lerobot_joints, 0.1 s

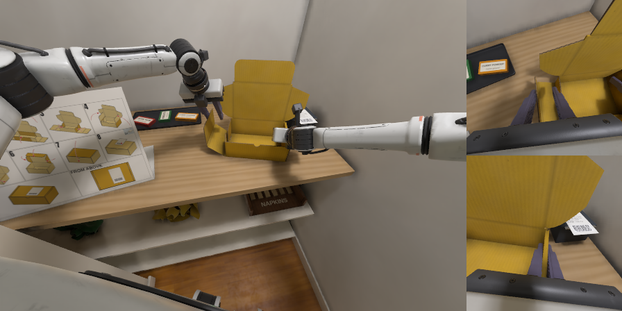R joints 99 15 -126 80 -144 44 -80, 717 -74 890, 82 8 -57, 10 -100 0, 9. L joints 104 36 -103 80 84 -64 53, 664 211 970, 48 -6 -88, 10 -99 11, 42. Torso joints 324. Base. Head 13 45. Camera 149 18 1296, 69 16 -71, 22 -98 0
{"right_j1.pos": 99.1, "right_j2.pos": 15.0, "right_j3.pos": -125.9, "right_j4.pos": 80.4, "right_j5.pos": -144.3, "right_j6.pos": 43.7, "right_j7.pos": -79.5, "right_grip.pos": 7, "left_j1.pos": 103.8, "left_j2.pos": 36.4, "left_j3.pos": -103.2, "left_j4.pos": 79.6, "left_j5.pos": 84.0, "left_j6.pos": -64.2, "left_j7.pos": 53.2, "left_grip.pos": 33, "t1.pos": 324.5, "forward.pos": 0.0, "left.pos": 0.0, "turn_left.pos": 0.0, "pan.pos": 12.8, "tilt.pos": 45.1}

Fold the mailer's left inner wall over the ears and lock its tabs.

{"right_j1.pos": 98.9, "right_j2.pos": 14.8, "right_j3.pos": -126.0, "right_j4.pos": 80.1, "right_j5.pos": -144.0, "right_j6.pos": 43.4, "right_j7.pos": -79.6, "right_grip.pos": 0, "left_j1.pos": 99.2, "left_j2.pos": 41.3, "left_j3.pos": -99.9, "left_j4.pos": 79.5, "left_j5.pos": 87.6, "left_j6.pos": -57.2, "left_j7.pos": 50.2, "left_grip.pos": 63, "t1.pos": 324.3, "forward.pos": 0.0, "left.pos": 0.0, "turn_left.pos": 0.0, "pan.pos": 12.8, "tilt.pos": 45.1}
